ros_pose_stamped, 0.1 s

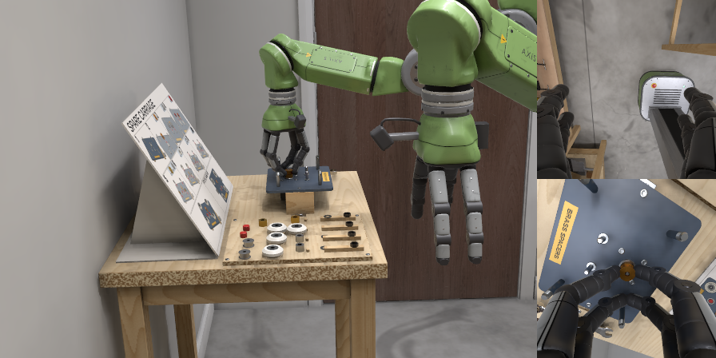R 576 -322 895, 0 0 -100, 88 47 0, 11, tips 18 -12 146, 18 15 146, -18 6 143, -18 -6 143. L 385 363 1009, 0 0 -100, 0 -100 0, 126, tips 18 74 147, 18 -74 147, -18 -74 147, -18 74 147. Base. Camera 584 1164 1336, 2 -95 -30, -100 -1 -5
right_pose: {position: {x: 0.5764, y: -0.3223, z: 0.8951}, orientation: {x: 0.514, y: 0.858, z: -0.001, w: 0.002}}
right_gripper: {position: 0.0114}
right_thumb: {thumb_x: 0.0184, thumb_y: -0.0123, thumb_z: 0.1463}
right_index: {index_x: 0.0184, index_y: 0.0151, index_z: 0.1465}
right_middle: {middle_x: -0.0184, middle_y: 0.0057, middle_z: 0.1434}
right_ring: {ring_x: -0.0184, ring_y: -0.0057, ring_z: 0.1434}
left_pose: {position: {x: 0.3854, y: 0.3635, z: 1.0092}, orientation: {x: -1.000, y: 0.000, z: 0.000, w: 0.000}}
left_gripper: {position: 0.1261}
left_thumb: {thumb_x: 0.0184, thumb_y: 0.0740, thumb_z: 0.1466}
left_index: {index_x: 0.0184, index_y: -0.0741, index_z: 0.1465}
left_middle: {middle_x: -0.0184, middle_y: -0.0741, middle_z: 0.1465}
left_ring: {ring_x: -0.0184, ring_y: 0.0741, ring_z: 0.1465}
base: {forward: 0.0000, left: 0.0000, turn_left: 0.000}

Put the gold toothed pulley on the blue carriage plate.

right_pose: {position: {x: 0.5763, y: -0.3223, z: 0.8946}, orientation: {x: 0.515, y: 0.857, z: -0.001, w: 0.002}}
right_gripper: {position: 0.0142}
right_thumb: {thumb_x: 0.0184, thumb_y: -0.0129, thumb_z: 0.1460}
right_index: {index_x: 0.0184, index_y: 0.0174, index_z: 0.1458}
right_middle: {middle_x: -0.0184, middle_y: 0.0064, middle_z: 0.1431}
right_ring: {ring_x: -0.0184, ring_y: -0.0063, ring_z: 0.1431}
left_pose: {position: {x: 0.3854, y: 0.3634, z: 1.0092}, orientation: {x: -1.000, y: 0.000, z: 0.000, w: 0.000}}
base: {forward: 0.0001, left: 0.0000, turn_left: 0.000}
